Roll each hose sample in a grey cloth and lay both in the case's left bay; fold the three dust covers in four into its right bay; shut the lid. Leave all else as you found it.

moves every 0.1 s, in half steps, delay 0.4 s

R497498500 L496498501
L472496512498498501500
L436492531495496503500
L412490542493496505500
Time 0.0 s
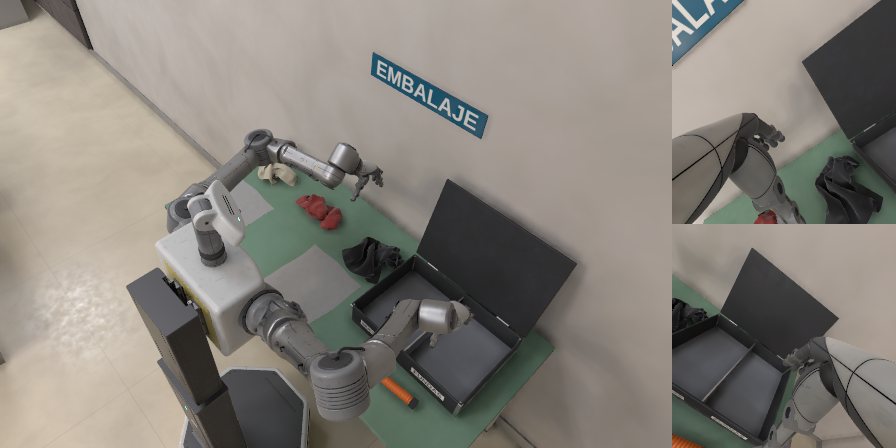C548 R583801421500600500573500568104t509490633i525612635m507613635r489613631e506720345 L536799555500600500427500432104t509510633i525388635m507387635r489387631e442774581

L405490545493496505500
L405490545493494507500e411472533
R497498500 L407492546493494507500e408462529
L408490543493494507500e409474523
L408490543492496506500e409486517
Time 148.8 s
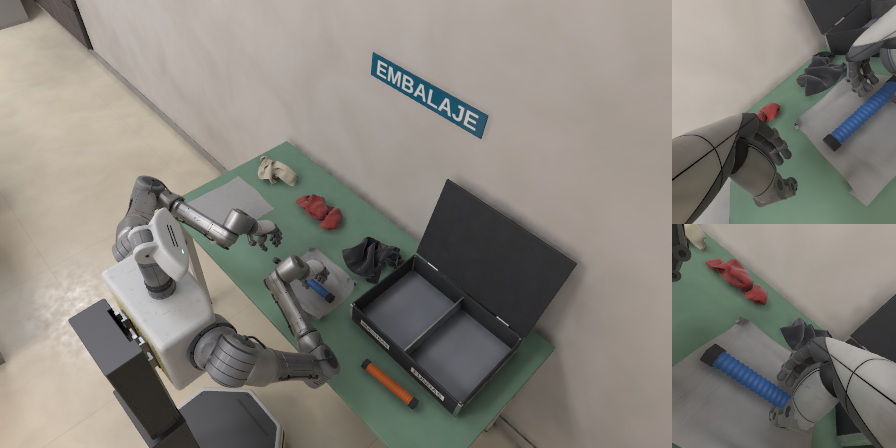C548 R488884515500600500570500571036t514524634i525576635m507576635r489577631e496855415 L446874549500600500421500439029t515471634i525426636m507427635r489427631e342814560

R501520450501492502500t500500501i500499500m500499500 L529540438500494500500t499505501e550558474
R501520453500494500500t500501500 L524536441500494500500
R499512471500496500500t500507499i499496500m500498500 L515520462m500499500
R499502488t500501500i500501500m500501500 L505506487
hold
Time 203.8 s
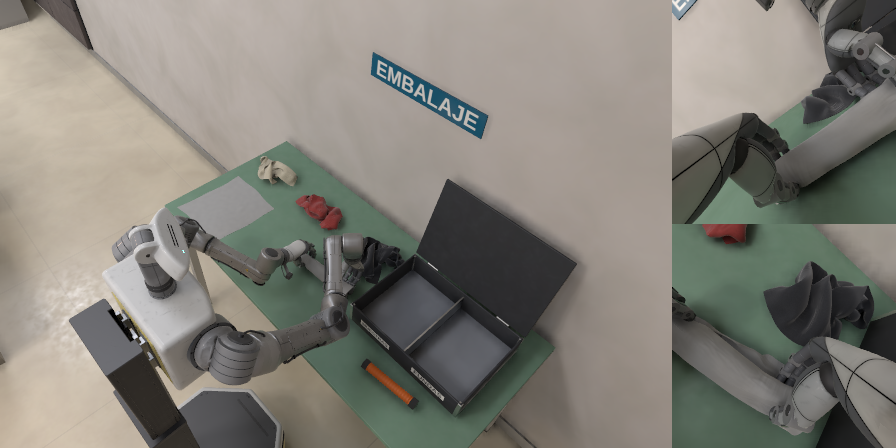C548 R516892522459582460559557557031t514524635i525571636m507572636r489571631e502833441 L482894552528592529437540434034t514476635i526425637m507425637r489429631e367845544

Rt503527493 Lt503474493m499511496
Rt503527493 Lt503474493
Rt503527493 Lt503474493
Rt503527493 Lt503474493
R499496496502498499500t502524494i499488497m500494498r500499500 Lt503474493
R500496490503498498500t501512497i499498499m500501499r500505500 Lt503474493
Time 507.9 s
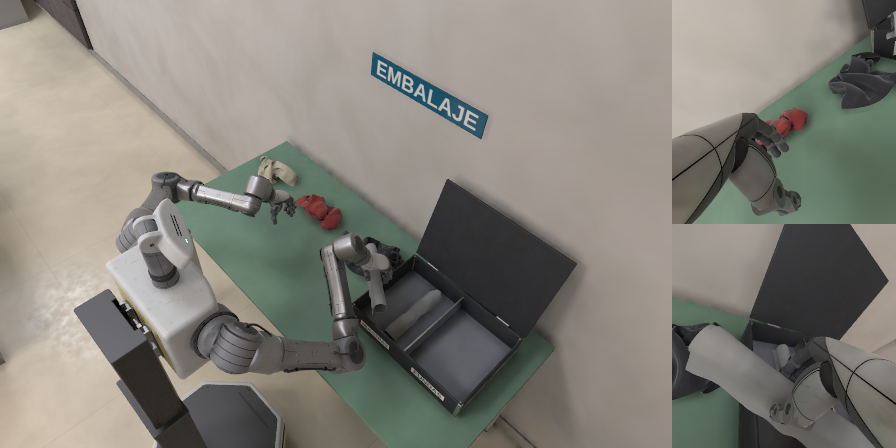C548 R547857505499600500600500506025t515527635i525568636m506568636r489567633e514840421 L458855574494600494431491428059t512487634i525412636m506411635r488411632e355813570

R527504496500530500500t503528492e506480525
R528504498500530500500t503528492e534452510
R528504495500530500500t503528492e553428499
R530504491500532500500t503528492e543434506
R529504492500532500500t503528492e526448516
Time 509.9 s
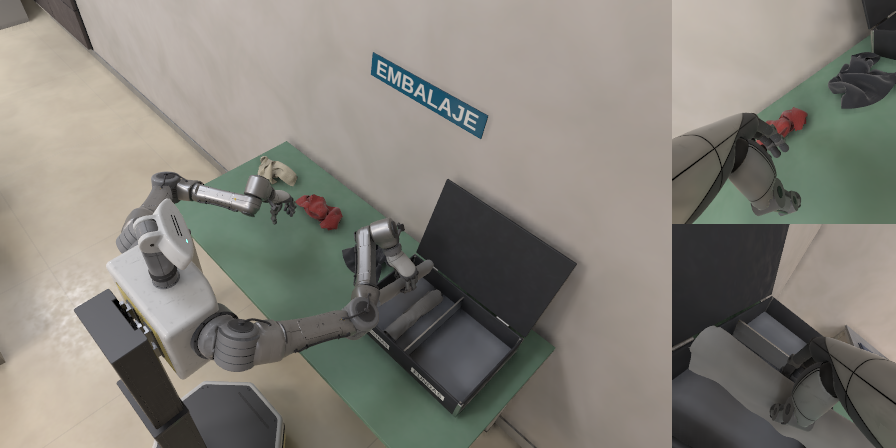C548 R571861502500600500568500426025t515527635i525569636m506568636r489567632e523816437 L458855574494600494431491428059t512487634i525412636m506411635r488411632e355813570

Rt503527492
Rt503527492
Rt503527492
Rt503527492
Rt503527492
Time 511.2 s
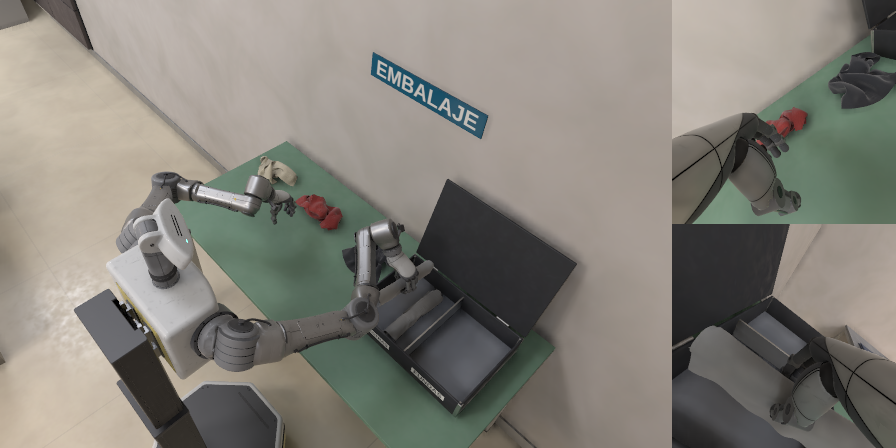C548 R571864501500600500568500426025t515527635i525569636m506568636r489567632e523817437 L458855574494600494431491428059t512487634i525412636m506411635r488411632e355813570

R503548493t503527492
R500550493t503527492
R499544496t503527492
R496530501t503527492
R492518506t503527492
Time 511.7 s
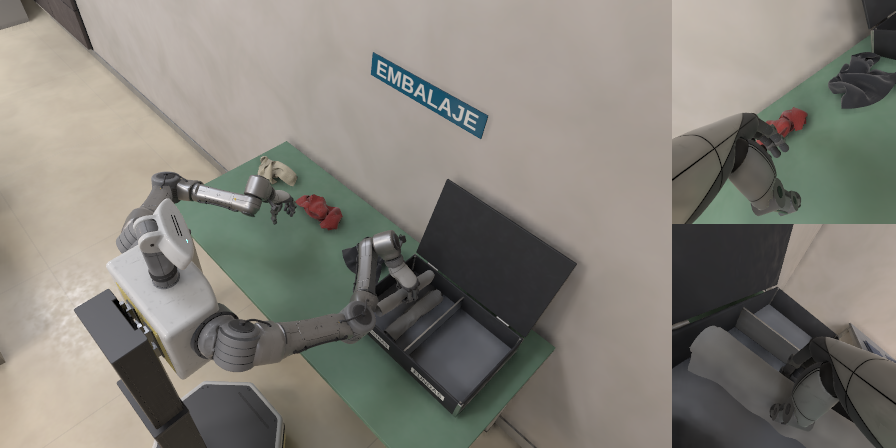C548 R574877500500600500568500426025t515527634i525569636m506568636r489567632e520821437 L458855574494600494431491428059t512487634i525412636m506411635r488411632e355813570

R489516505t503527492
R491516504t503527492
R492514506502502499500t503527492
R492510506t503527492e489494520
R490510507t503527492e489494520
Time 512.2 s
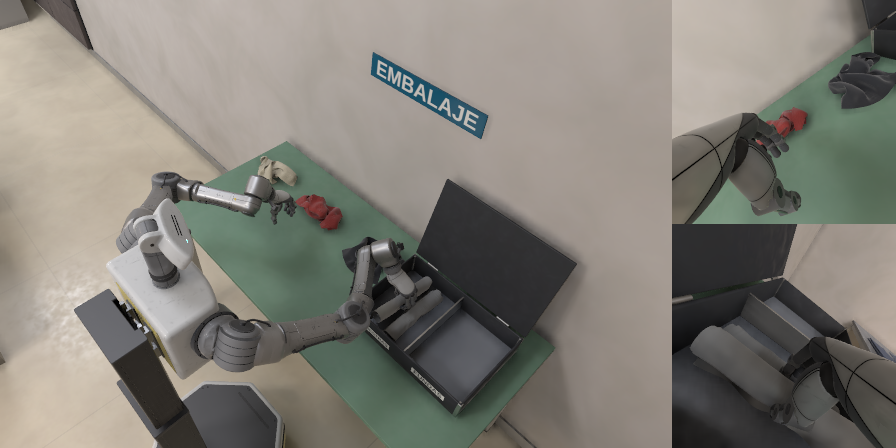C548 R572887501500600500568500426025t515527634i525569636m506568636r489567632e516825440 L458855574494600494431491428059t512487634i525412636m506411635r488411632e355813570

R492508503t503527492
Rt503527492
Rt503527492
Rt503527492
Rt503527492
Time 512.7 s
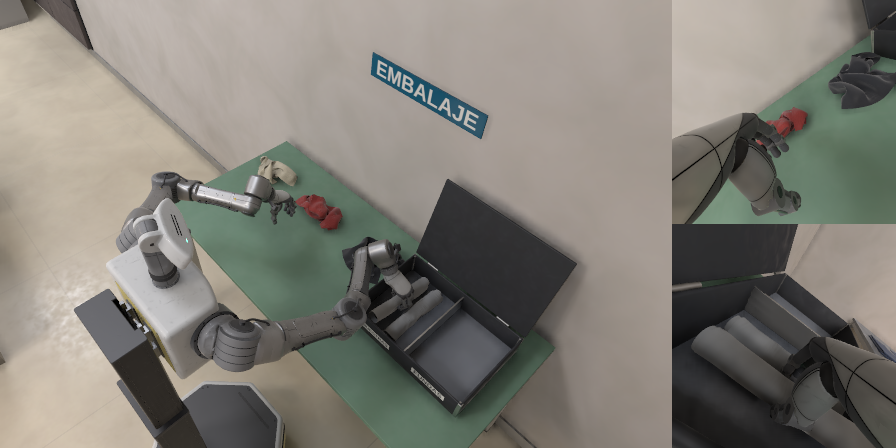C548 R571891503500600500567500426025t515527634i525569636m506568636r489567632e514825443 L458855574494600494431491428059t512487634i525412636m506411635r488411632e355813570

Rt503527492
Rt503527492
Rt503527492
Rt503527492
Rt503527492
Rt503527492
R498498497t503527492
Rt503527492
R496500498t503527492
R494504499t503527492
R494508499t503527492
R494508499t503527492
R494508499t503527492
R494508499t503527492
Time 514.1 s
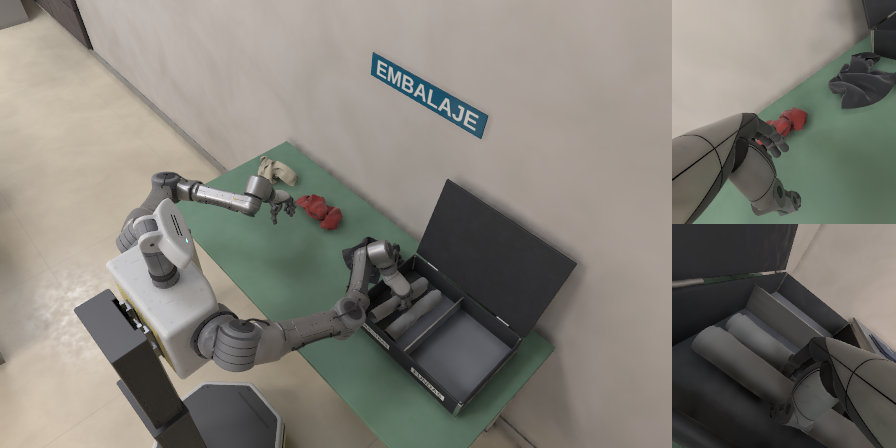C548 R570891503500600500567500426025t515527634i525569636m506568636r489567632e514825443 L458855574494600494431491428059t512487634i525412636m506411635r488411632e355813570

Rt503527492r500494498
R501496494t503527492
Rt503527492
Rt503527492
Rt503527492
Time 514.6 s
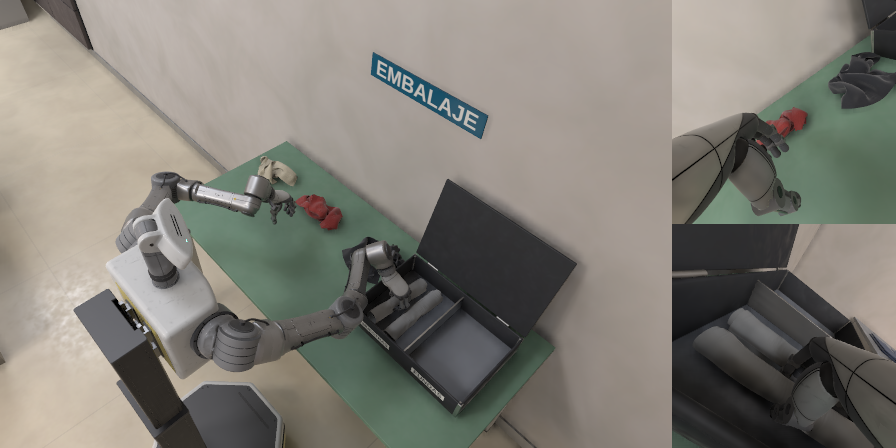C548 R569894504500600500567500426025t515527634i525568636m506567635r489566632e512826444 L458855574494600494431491428059t512487634i525412636m506411635r488411632e355813570

Rt503527492
Rt503527492
Rt503525493i498485495m500493497r500496498
Rt501514497i499495498m500501499r500503499
Rt499499499i500508499m500511500r500510499
Rt499491500i500514499m500516500r500516499
Rt498488500i500514499m500514500r500516500
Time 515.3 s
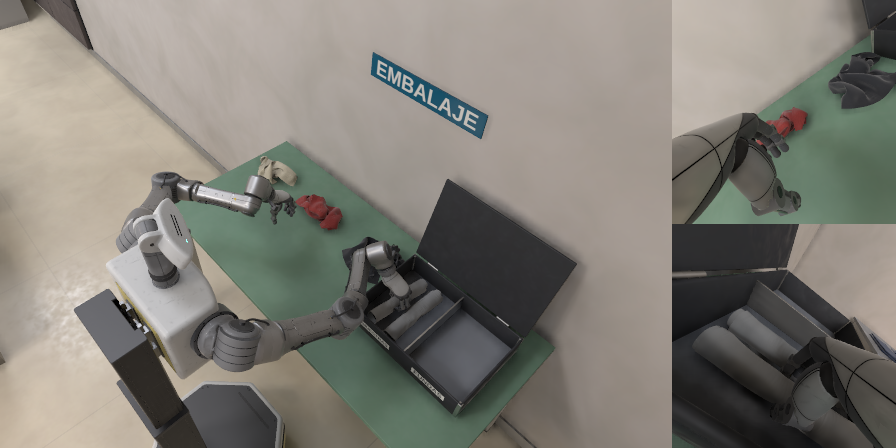C548 R570893504500600500567500426025t515527634i525569636m507567636r489566632e513826444 L458855574494600494431491428059t512487634i525412636m506411635r488411632e355813570

Rt498489500i500510500r500510500
Rt499496500i500503500m500502500r500503500
hold
Rt500501500i500499500
hold
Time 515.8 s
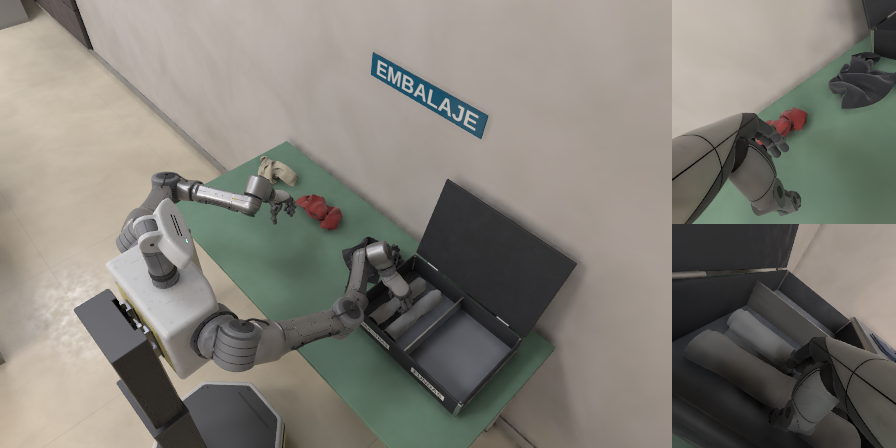C548 R570893504500600500567500426050t513518634i525584635m507584635r489585631e513826444 L458855574494600494431491428059t512487634i525412636m506411635r488411632e355813570

hold
R499496496
R499490496t500498500i500502500m500502500r500502500
R501478494
R501468494
R499462496
R498452494
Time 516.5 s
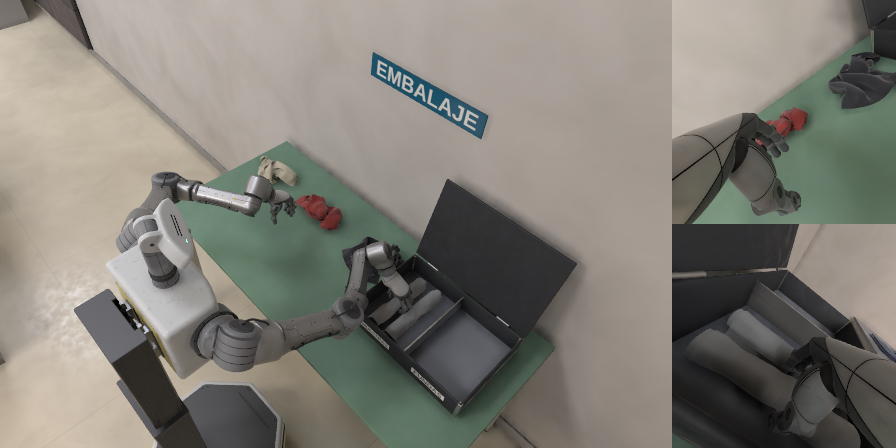C548 R570893504500600500567500426050t513518634i525584635m507584635r489584631e513826443 L458855574494600494431491428059t512487634i525412636m506411635r488411632e355813570

R494432492
R491416491
R490408490e525468490
R491422491e523466494
R495460493
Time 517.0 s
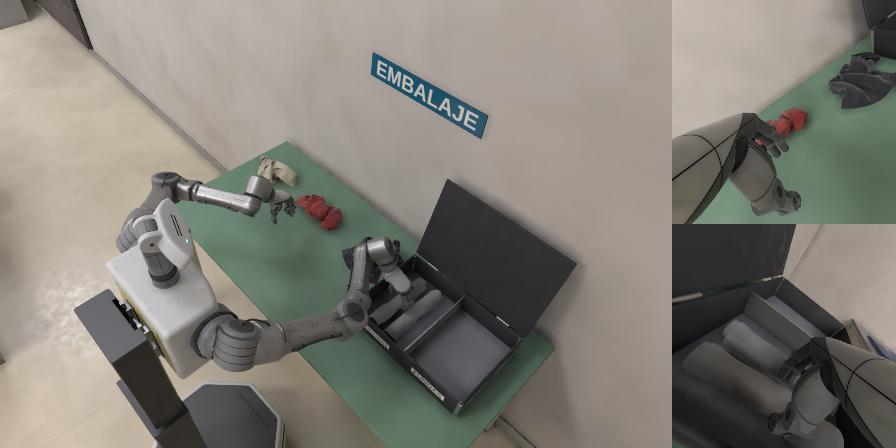C548 R570882503500600501567500426054t513516634i525586635m507586635r489586631e517823439 L458855574494600494431491428059t512487634i525412636m506411635r488411632e355813570

hold
R499498498
hold
R496494501500494500500t500501500r500498500 L505496497t501496500i500503500m500503500r500503500
R487488506500482503500t500506500i500497500m500498500 L518496497498500501500t501494500i500505500m500505500r500505500
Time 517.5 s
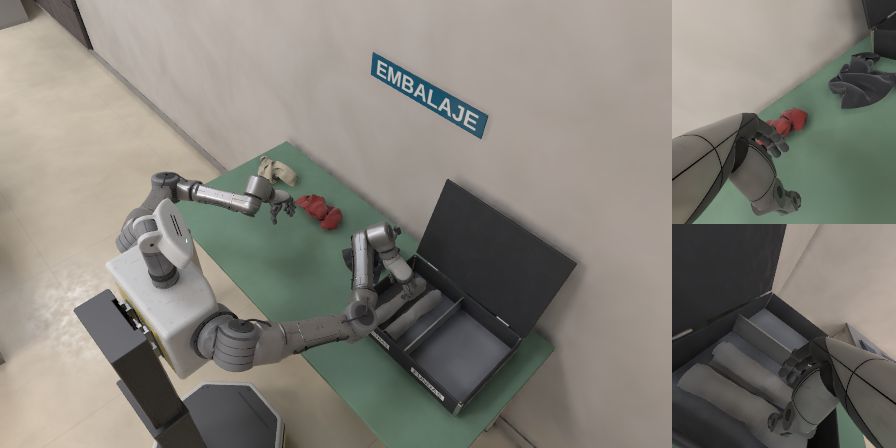C548 R568865501501600501567500426054t513516634i525586635m507586635r489586631e522818436 L458855574494600494431491428059t512487634i525412636m506411635r488411632e355813570

R481482511501474504500t500501500i500499500m500499500r500499500 L529494499
R481480511502470503500t500503500i500498500m500499500r500499500 L533494499498502504500t501496500i500505500m500505500r500505500
R481480511502468503500t500499500m500499500 L533494499i500502500m500501500r500504500
R479480512502468503500 L532494500498502501500t500492499i500505499m500502500
R478480513502470503500t500499500 L532494500497502502500t500499500i500502500m500502500
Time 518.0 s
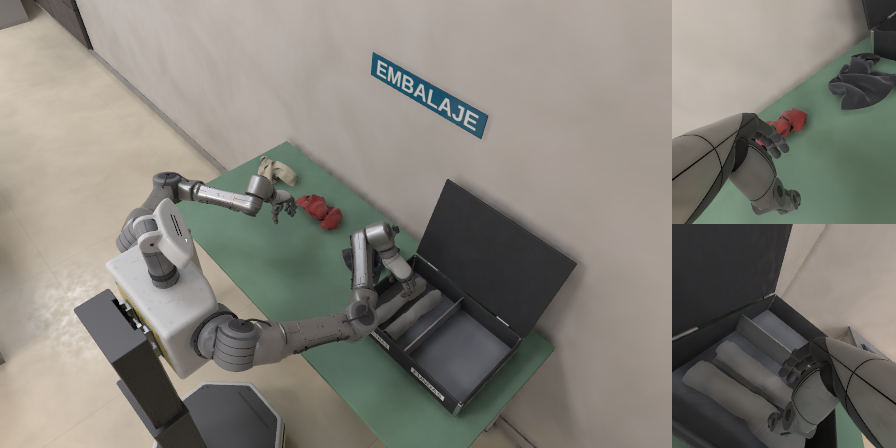C548 R566863503499600500573501432050t513519634i525584635m507585635r489585631e523818434 L461855574493600493431490428052t513483634i525415636m506415635r488414632e359813570

R478480513502470506500e511486492 L532494500t500497500i500503500m500502500
R480480514502470506500e511482492 L533494499498500501500t500502500i500499500
R480478514502470503500 L533494499498500501500
R478478513502470503500 L533492499500502503500t500502500
R479480512502470506500 L532494500498502504500
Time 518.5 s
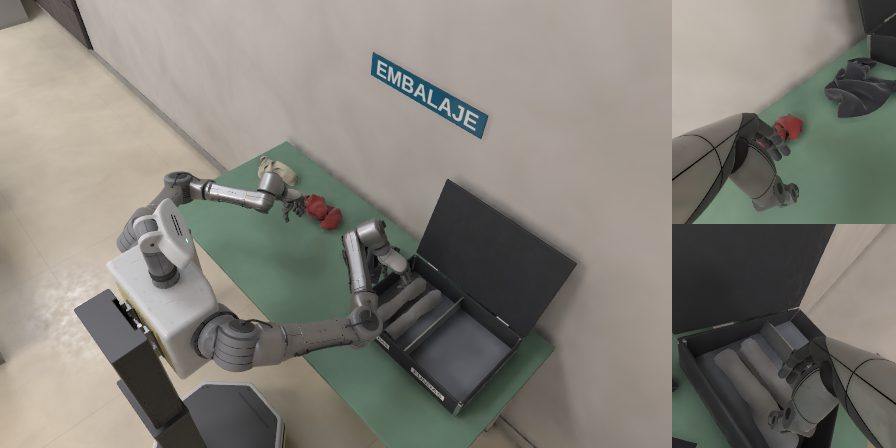C548 R561858507496600501590504457049t513518634i525583635m507584635r489584631e526816429 L470854575490599490430486430042t514477634i525420635m506419635r488419632e369813570

R479482515502468506500t500503500i500497500m500497500r500497500 L533494499
R479488519502468506500t500504500i500498500m500499500 L532494500498500501500
R481492521500468507500t500501500i500499500r500499500 L532494500498500501500
R479494519499466508500t500502500i500499500m500499500r500499500 L532494500497502502500
R479494519499466508500t500509498i500495499m500496499 L532494500
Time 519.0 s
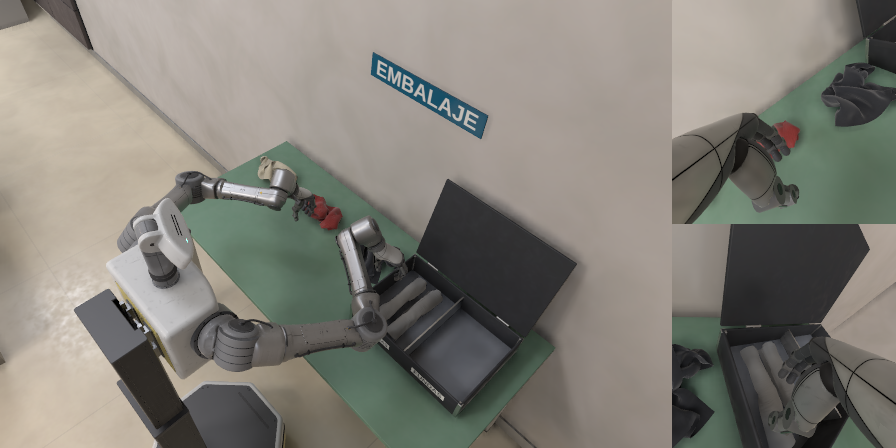C548 R555853512491600500598509485049t513518634i525583635m507584635r489584631e529813426 L479853575487598488430482431043t514479634i525419635m506419635r488419632e380812569

R481494521499466508500t500501500i500499500m500499500e505484507 L532494500498500501500
R479494522499466508500t500498500 L533494499498500501500
R479494519500466507500t499495501 L533494499498502501500
R478494521500466507500 L532494500500502503500
R479494522499468508500 L530494498498502504500
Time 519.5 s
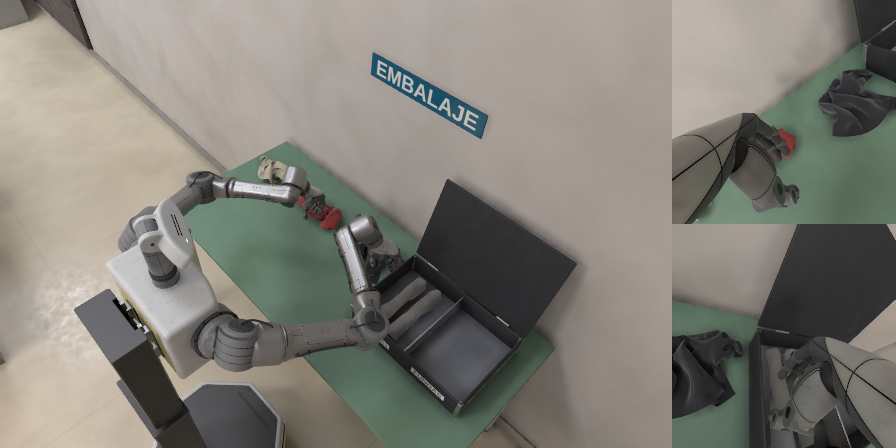C548 R549852518485599495597516517039t514525633i525579635m507580635r489581631e530810427 L488852575485598486430479432043t514479634i525419635m506419635r488419632e390810568

R479494522499466508500 L530494498
R478494521499466508500 L532494500498500501500
R480494517499472506500 L527494500498500501500
R490496507500486503500
hold
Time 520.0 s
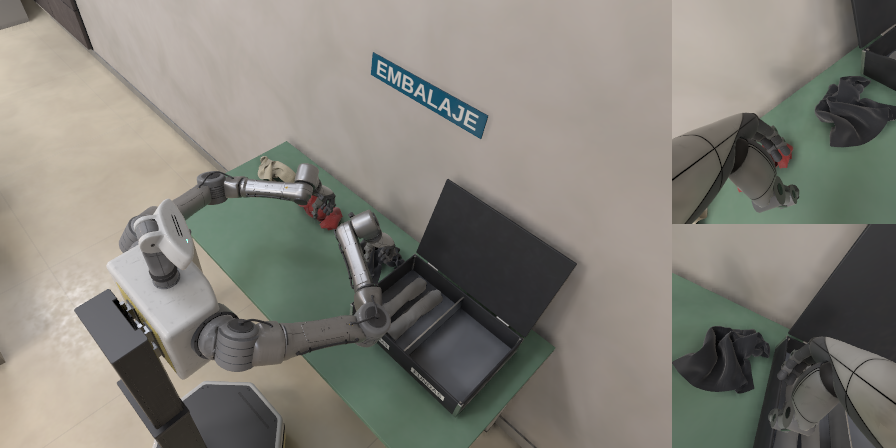C548 R544851524480597488586523546044t514521634i525580635m507581635r489581631e530808429 L498851576482597483429475434043t514479634i525419635m506419635r488419632e400807565

R497496500
hold
L504504495500506497500t500498500i500502500m500502500r500502500
L518524487503518493500t500496500i500501500m500501500
L528540480503528490500t500500501i500500501r500501500
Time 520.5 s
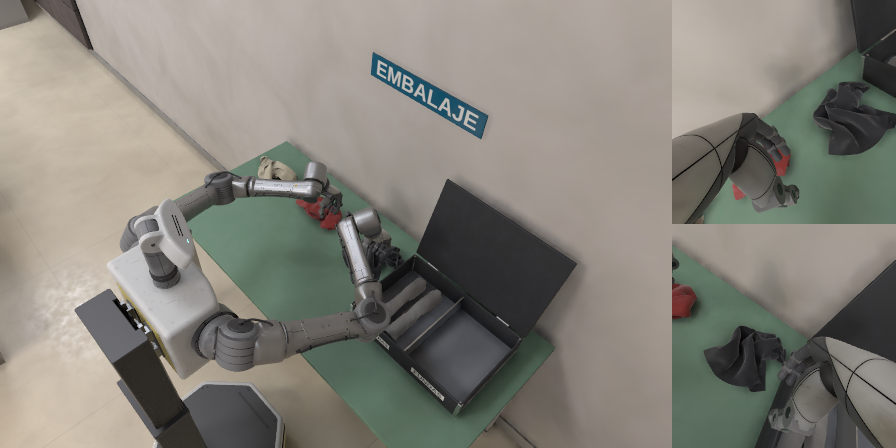C548 R541850527479596483576527559044t514521634i525580635m507581635r489581631e530807431 L502850576481597482429474434043t514479634i525419635m506419635r488419632e404806563

L531544478505530489500t500499500i500501500e512520486
L532544480506532488500t500492499i500505500m500503500e510518486
L531544478505532487500t500499500i500502500m500501500
L531544478504532488500t500501500
L529546479504532488500i500498500
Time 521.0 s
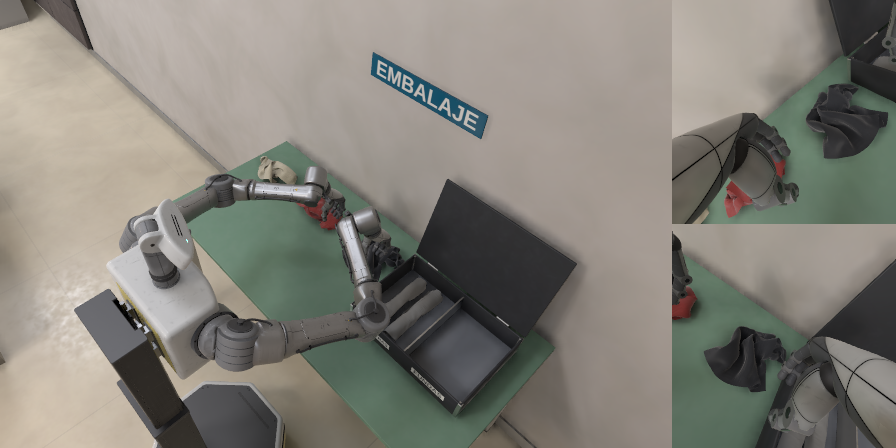C548 R541850527479596483576527559044t514521634i525580635m507581635r489581631e530807431 L507857573483598487419479445041t514477634i525420636m506420635r488420632e405810562

L531546478505532487500
L532544480505530487500
L532544480505532487500
L529544479505532487500
L526544482505526489500
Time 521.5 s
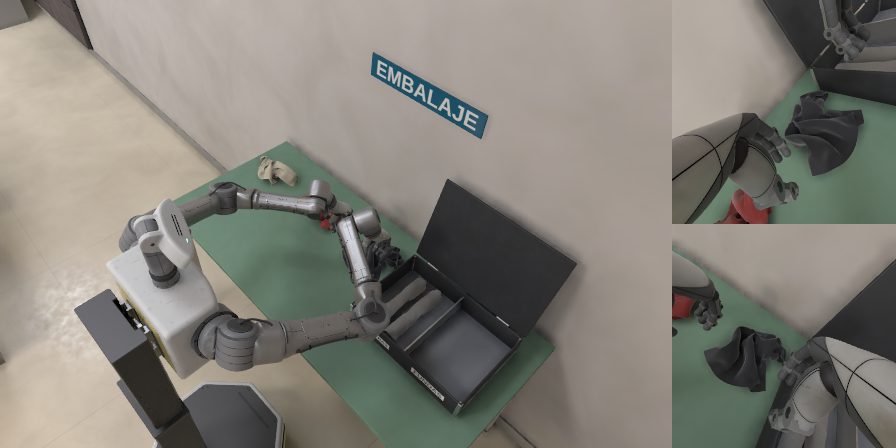C548 R541850527479596483576527559044t514521634i525580635m507581635r489581631e530806431 L517869568491599495405490472038t514476634i525422636m506422635r488420632e408816557

L514544488501514494500
L504544492
L501544494
L501538494
L498528497
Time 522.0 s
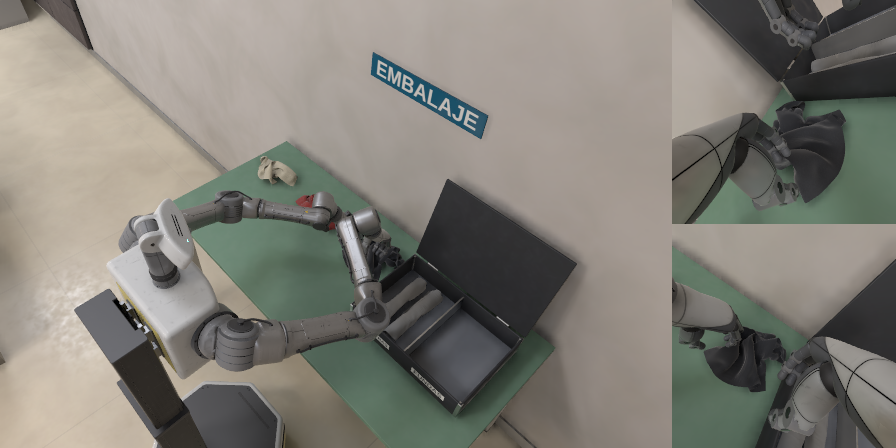C548 R541850527479596483576527559044t514521634i525580635m507581635r489581631e530806431 L526882564500600500400500498039t514477634i525421635m506421635r488420632e413821551

L496522498
L497520500
L498516497
L498506497
hold
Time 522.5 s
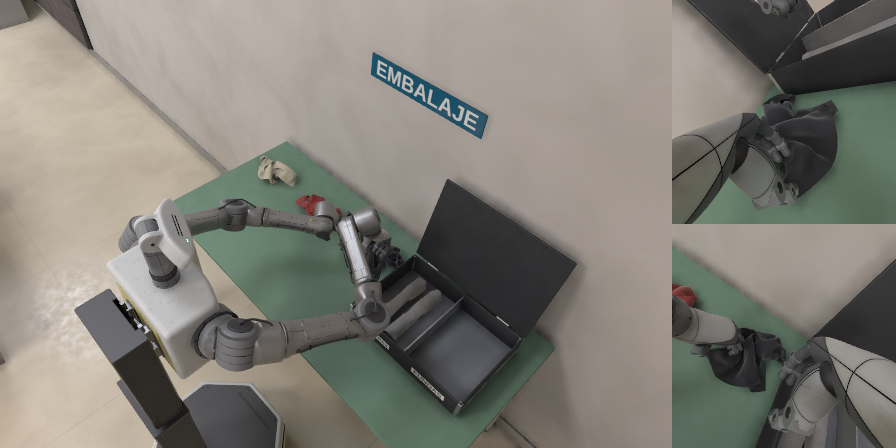C548 R541850527479596483576527559044t514521634i525580635m507581635r489581631e530806431 L526893563501600500400501499039t514477634i525421635m506421635r488420632e416825547

Lr500501500
hold
L496500498
hold
L496502498
L497502500m501499501
